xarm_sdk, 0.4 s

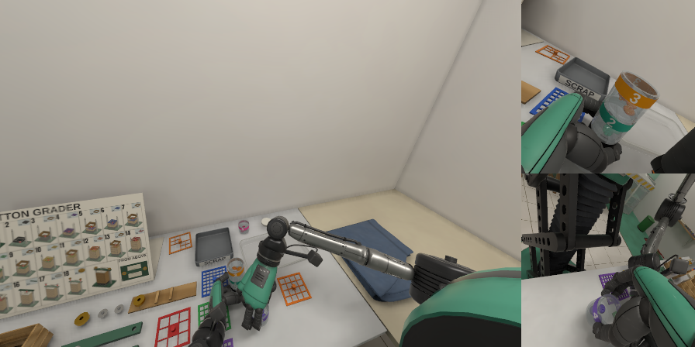R 301 -129 95, 0 1 -100, -60 80 1, 40, tips 15 18 125, 24 71 125, 6 74 126, -10 41 58, -21 39 53. L 417 -114 45, 30 -86 -40, -94 -33 0, 24, tips 16 -25 123, 24 -62 124, 7 -67 124, -11 -44 55, -22 -42 51. Base. Camera 105 -36 616, 80 -35 -48, -39 -92 2
right.set_servo_cartesian([301.0, -128.7, 95.5, 179.6, 0.0, -143.3])
right.set_gripper_position(350)
right.move_thumb(15.3, 18.1, 124.5)
right.move_index(23.9, 71.2, 125.3)
right.move_middle(5.6, 74.0, 125.6)
right.move_ring(-9.8, 40.6, 57.8)
right.move_little(-21.3, 39.4, 52.6)
left.set_servo_cartesian([416.6, -114.4, 45.0, 180.0, -66.3, -70.6])
left.set_gripper_position(216)
left.move_thumb(16.3, -24.9, 123.1)
left.move_index(23.9, -62.0, 123.8)
left.move_middle(7.4, -66.7, 123.8)
left.move_ring(-10.6, -43.6, 55.4)
left.move_little(-22.1, -42.1, 50.9)
base.move(0.0, 0.0, 0.0)

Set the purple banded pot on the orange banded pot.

right.set_servo_cartesian([314.1, -126.2, 197.3, 179.8, -0.3, -136.7])
right.set_gripper_position(220)
right.move_thumb(16.2, 39.5, 120.3)
right.move_index(22.8, 61.9, 123.4)
right.move_middle(5.5, 62.3, 122.5)
right.move_ring(-9.8, 41.7, 56.3)
right.move_little(-21.2, 40.2, 51.7)
left.set_servo_cartesian([416.3, -114.8, 44.1, 178.9, -66.6, -69.5])
left.set_gripper_position(87)
left.move_thumb(15.3, -53.9, 113.1)
left.move_index(22.3, -53.5, 120.9)
left.move_middle(5.0, -50.1, 116.0)
left.move_ring(-10.2, -42.6, 55.6)
left.move_little(-21.4, -41.4, 51.8)
